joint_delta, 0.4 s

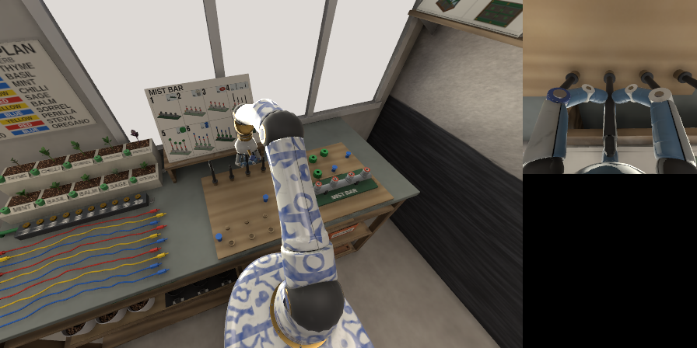R joints 10 52 11 69 -10 60 -57, 642 -31 851, 0 0 -100, 51 86 0, 8, tips 0 -12 132, 11 6 132, -10 5 132. Torso joints 493. Base. Camera 14 125 1514, 62 -22 -75, -34 -94 0

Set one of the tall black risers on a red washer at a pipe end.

R503477503494503528496492t500506496i492495494m508495493 B500500500
